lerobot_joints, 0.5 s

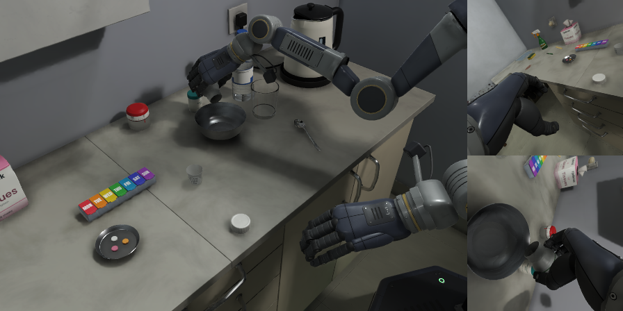R joints 18 45 35 64 -2 -60 -83, 592 -560 871, 13 -56 -81, 96 28 -4, 41, tips 16 19 124, 22 74 125, 4 76 126, -12 76 122, -28 88 110. L joints -28 8 5 109 -7 -60 18, 508 31 897, 31 -21 -93, -94 10 -33, 65, tips 15 -7 125, 21 -86 126, 3 -87 126, -12 -87 122, -28 -89 109. Torso joints 572. Camera 765 431 1475, -18 -74 -64, -97 25 -2
{"right_j1.pos": 17.6, "right_j2.pos": 45.4, "right_j3.pos": 35.2, "right_j4.pos": 64.3, "right_j5.pos": -1.8, "right_j6.pos": -60.5, "right_j7.pos": -82.7, "right_grip.pos": 43, "right_thumb_x.pos": 16.2, "right_thumb_y.pos": 18.6, "right_thumb_z.pos": 124.1, "right_index_x.pos": 21.6, "right_index_y.pos": 73.7, "right_index_z.pos": 125.1, "right_middle_x.pos": 4.0, "right_middle_y.pos": 75.6, "right_middle_z.pos": 125.5, "right_ring_x.pos": -12.4, "right_ring_y.pos": 75.8, "right_ring_z.pos": 121.5, "right_little_x.pos": -27.7, "right_little_y.pos": 87.6, "right_little_z.pos": 109.8, "left_j1.pos": -27.7, "left_j2.pos": 8.2, "left_j3.pos": 5.3, "left_j4.pos": 109.4, "left_j5.pos": -7.0, "left_j6.pos": -60.4, "left_j7.pos": 18.0, "left_grip.pos": 67, "left_thumb_x.pos": 15.0, "left_thumb_y.pos": -6.9, "left_thumb_z.pos": 124.5, "left_index_x.pos": 21.2, "left_index_y.pos": -86.3, "left_index_z.pos": 125.8, "left_middle_x.pos": 3.4, "left_middle_y.pos": -86.7, "left_middle_z.pos": 125.7, "left_ring_x.pos": -12.4, "left_ring_y.pos": -87.0, "left_ring_z.pos": 121.7, "left_little_x.pos": -27.8, "left_little_y.pos": -88.7, "left_little_z.pos": 109.4, "t1.pos": 572.4}

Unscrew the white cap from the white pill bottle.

{"right_j1.pos": 18.5, "right_j2.pos": 36.0, "right_j3.pos": 40.5, "right_j4.pos": 70.2, "right_j5.pos": 27.1, "right_j6.pos": -52.7, "right_j7.pos": -97.5, "right_grip.pos": 27, "right_thumb_x.pos": 19.0, "right_thumb_y.pos": 62.6, "right_thumb_z.pos": 107.1, "right_index_x.pos": 20.5, "right_index_y.pos": 48.8, "right_index_z.pos": 118.1, "right_middle_x.pos": 4.4, "right_middle_y.pos": 60.0, "right_middle_z.pos": 120.8, "right_ring_x.pos": -11.8, "right_ring_y.pos": 70.1, "right_ring_z.pos": 120.6, "right_little_x.pos": -27.8, "right_little_y.pos": 88.5, "right_little_z.pos": 109.8, "left_j1.pos": -27.7, "left_j2.pos": 8.2, "left_j3.pos": 5.3, "left_j4.pos": 109.4, "left_j5.pos": -7.0, "left_j6.pos": -60.4, "left_j7.pos": 18.0, "left_grip.pos": 68, "left_thumb_x.pos": 15.7, "left_thumb_y.pos": -6.6, "left_thumb_z.pos": 124.5, "left_index_x.pos": 21.2, "left_index_y.pos": -86.1, "left_index_z.pos": 125.8, "left_middle_x.pos": 3.5, "left_middle_y.pos": -87.6, "left_middle_z.pos": 125.7, "left_ring_x.pos": -12.4, "left_ring_y.pos": -86.5, "left_ring_z.pos": 121.7, "left_little_x.pos": -27.7, "left_little_y.pos": -88.7, "left_little_z.pos": 109.6, "t1.pos": 572.4}
